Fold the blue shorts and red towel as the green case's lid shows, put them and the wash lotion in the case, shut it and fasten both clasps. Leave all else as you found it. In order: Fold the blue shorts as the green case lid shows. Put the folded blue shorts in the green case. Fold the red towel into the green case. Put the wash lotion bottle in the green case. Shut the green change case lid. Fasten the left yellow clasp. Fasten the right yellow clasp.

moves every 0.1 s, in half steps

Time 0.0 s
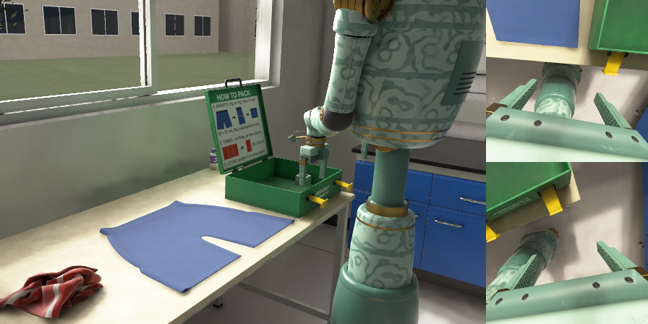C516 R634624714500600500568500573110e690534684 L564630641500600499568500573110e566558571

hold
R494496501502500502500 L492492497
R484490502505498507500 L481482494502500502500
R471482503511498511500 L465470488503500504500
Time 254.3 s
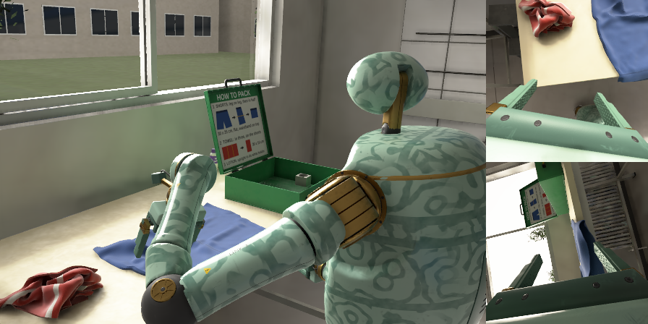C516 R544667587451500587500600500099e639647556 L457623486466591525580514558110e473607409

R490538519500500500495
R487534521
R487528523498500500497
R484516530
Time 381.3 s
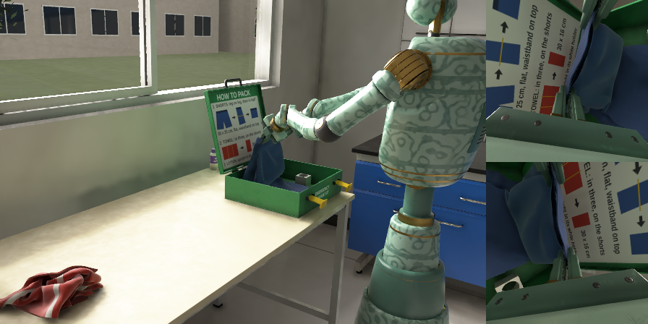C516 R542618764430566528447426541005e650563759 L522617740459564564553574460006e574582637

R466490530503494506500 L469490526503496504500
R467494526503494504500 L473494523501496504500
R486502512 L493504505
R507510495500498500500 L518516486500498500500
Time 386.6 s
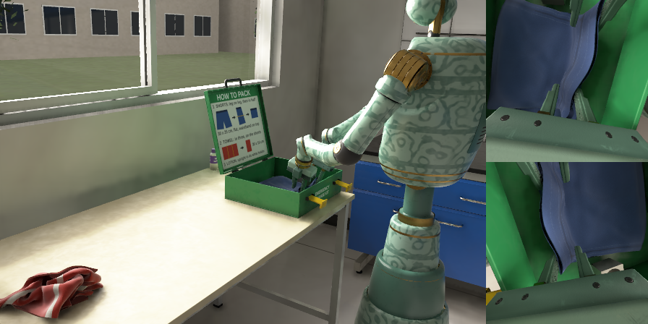C516 R579662736467594498422474556030e658575756 L561662711495593535578526443030e589598625

hold
hold
R500500500500500500515 L500500500500500500515
hold
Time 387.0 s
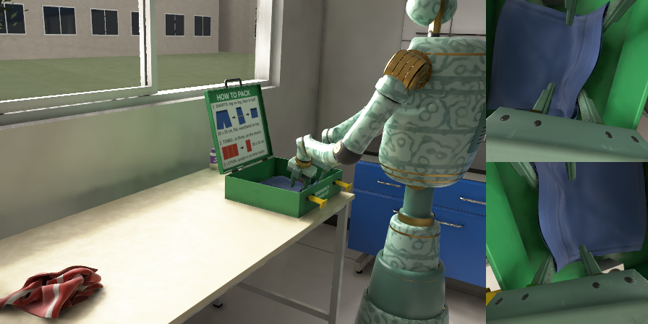C516 R579662736467594498422474556045e658575756 L561662711495593535578526443045e589598625

hold
R500498500
R500498500500500500505 L500500498500500500505
hold
hold
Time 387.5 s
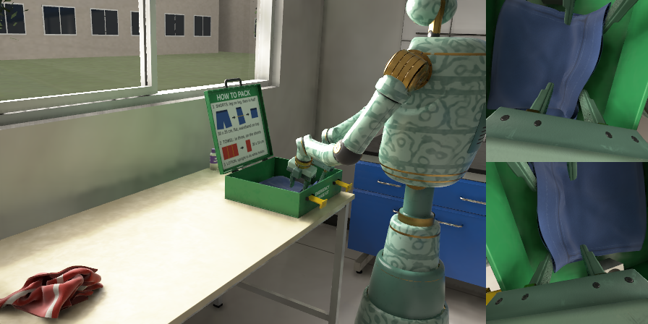C516 R579662736467594498422474556050e658575756 L561662711495593535578526443050e589598625

hold
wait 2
R500500500500500500520 L502498500500500500520
hold
hold
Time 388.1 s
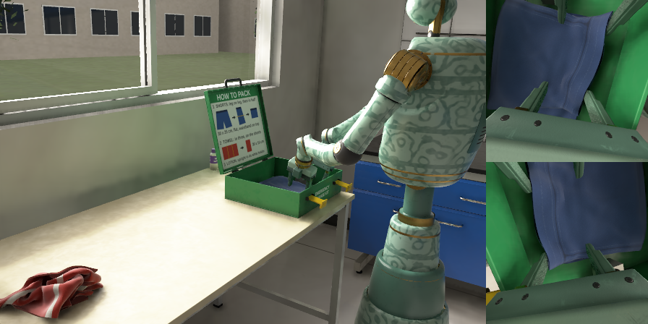C516 R579662736467594498422474556070e658575756 L561662711495593535578526443070e589598625

hold
R500498498500500500515 L500500500502500500515
hold
hold
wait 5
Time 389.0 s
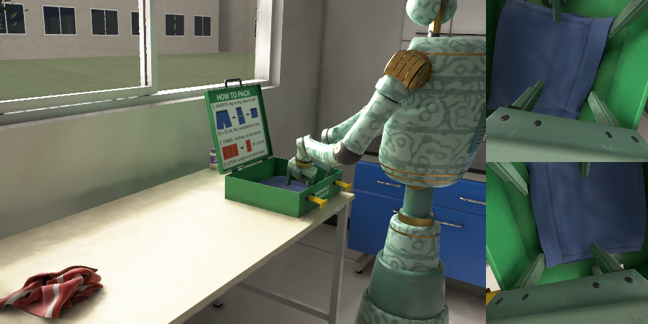C516 R579662736467595498422474556085e658575756 L561662711495593536578526444085e589598625

R504486500 L500486496
R506470501500500500503 L501472492498498500500
R508456503498504502500 L499458488500496498500
R510446503496510501507 L496450483502492498507
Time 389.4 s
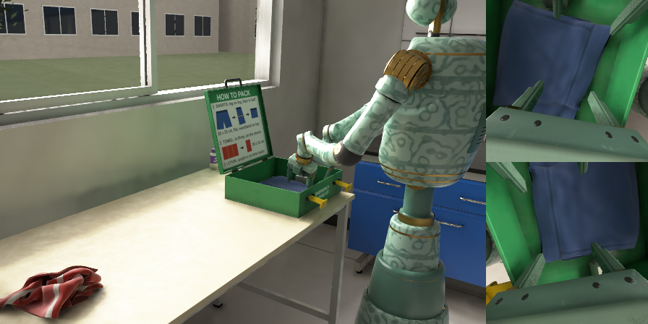C516 R580658736467594498422474557088e660573759 L561658710495593536579526444085e589598623

R507444511496520503500 L486450480504482497500
R504446515493528505507 L481452477505472495506
R504450517493532507500 L475454477507468493500
R504450519493532507506 L477454477509470493506
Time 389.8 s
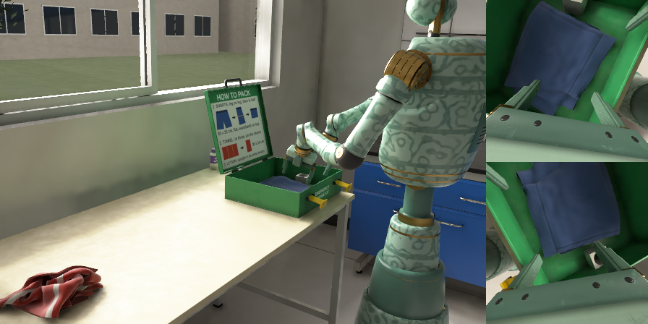C516 R581645739463593500436474572100e665569764 L557646705491592538589525461098e589600618

R504450517493532507500 L475454477509470493500
R504448517493534507504 L475454475507468493506
R504450515491534505500 L477454477507468493500
R503454510491532505500 L477454477509470493500
